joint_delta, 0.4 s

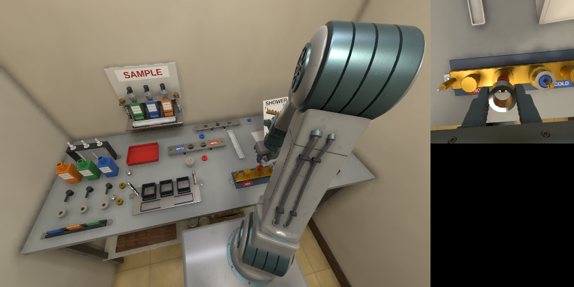R joints 29 11 -1 137 10 26 -38, 375 -160 146, 14 0 -99, 0 -100 0, 33. Torso joints 547. Base. Head -12 49. Camera 0 134 735, 65 -13 -75, -20 -98 0

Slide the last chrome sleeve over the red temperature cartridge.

R510545511511519444479467 B500500500
